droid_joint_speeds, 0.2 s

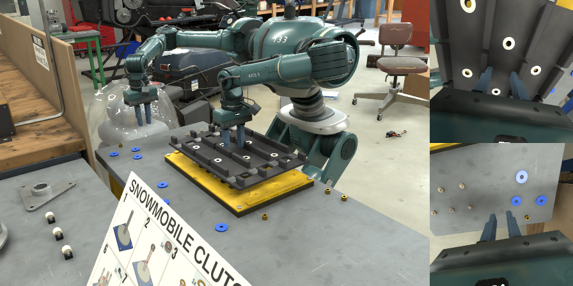R joints 96 45 -101 93 94 -83 -47, 499 -229 100, -1 0 -100, 100 7 -1, 22. L joints 105 40 -111 122 95 -75 -10, 365 136 96, -1 0 -100, 100 3 -1, 40. Torso joints 309. Base. Camera 979 1039 585, -48 -78 -40, -84 54 -5

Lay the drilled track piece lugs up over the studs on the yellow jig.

[0.00, 0.00, 0.00, 0.00, 0.00, 0.00, 0.00, 0.80, -0.05, -0.08, 0.01, 0.00, -0.05, 0.04, 0.00, 0.54, 0.000, 0.000, 0.000, 0.00]
